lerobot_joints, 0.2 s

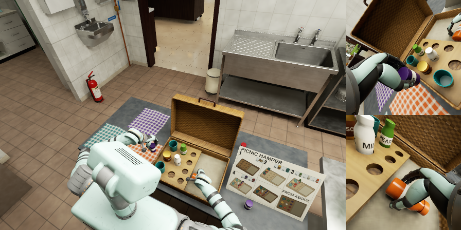R joints 26 34 -51 99 32 -64 83, 443 -94 831, -1 27 -96, 100 4 0, 60, tips 13 3 105, 18 75 105, 3 75 105. L joints 29 51 -26 129 73 -102 70, 420 195 1033, 0 0 -100, -96 30 0, 29, tips 13 -17 104, 20 -59 105, 3 -60 105. Torso joints 349. Base. Camera -102 -247 1944, 63 34 -70, 44 -90 -5
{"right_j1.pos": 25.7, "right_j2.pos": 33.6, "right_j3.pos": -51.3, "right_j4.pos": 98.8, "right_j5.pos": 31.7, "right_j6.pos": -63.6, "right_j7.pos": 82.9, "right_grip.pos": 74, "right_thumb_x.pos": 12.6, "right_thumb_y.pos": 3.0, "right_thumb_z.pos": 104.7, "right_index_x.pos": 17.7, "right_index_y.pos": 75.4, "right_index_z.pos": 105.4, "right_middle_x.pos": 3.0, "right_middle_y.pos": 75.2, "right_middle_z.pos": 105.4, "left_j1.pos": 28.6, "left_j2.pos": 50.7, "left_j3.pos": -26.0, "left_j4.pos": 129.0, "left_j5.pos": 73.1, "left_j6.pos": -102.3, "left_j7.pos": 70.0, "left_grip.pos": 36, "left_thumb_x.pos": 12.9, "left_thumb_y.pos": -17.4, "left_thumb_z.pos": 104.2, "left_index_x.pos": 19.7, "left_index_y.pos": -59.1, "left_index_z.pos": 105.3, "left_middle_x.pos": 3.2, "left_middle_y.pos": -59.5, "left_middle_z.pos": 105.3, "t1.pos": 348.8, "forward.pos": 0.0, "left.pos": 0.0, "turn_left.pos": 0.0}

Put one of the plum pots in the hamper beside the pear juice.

{"right_j1.pos": 24.3, "right_j2.pos": 36.4, "right_j3.pos": -50.3, "right_j4.pos": 98.3, "right_j5.pos": 33.6, "right_j6.pos": -54.4, "right_j7.pos": 80.2, "right_grip.pos": 74, "right_thumb_x.pos": 12.6, "right_thumb_y.pos": 3.2, "right_thumb_z.pos": 104.7, "right_index_x.pos": 17.7, "right_index_y.pos": 75.6, "right_index_z.pos": 105.4, "right_middle_x.pos": 3.0, "right_middle_y.pos": 75.4, "right_middle_z.pos": 105.4, "left_j1.pos": 28.7, "left_j2.pos": 50.7, "left_j3.pos": -26.0, "left_j4.pos": 129.0, "left_j5.pos": 73.1, "left_j6.pos": -102.4, "left_j7.pos": 70.1, "left_grip.pos": 18, "left_thumb_x.pos": 16.6, "left_thumb_y.pos": -50.2, "left_thumb_z.pos": 91.2, "left_index_x.pos": 17.4, "left_index_y.pos": -38.5, "left_index_z.pos": 98.2, "left_middle_x.pos": 3.8, "left_middle_y.pos": -46.1, "left_middle_z.pos": 99.8, "t1.pos": 348.8, "forward.pos": 0.0, "left.pos": -0.2, "turn_left.pos": 0.0}
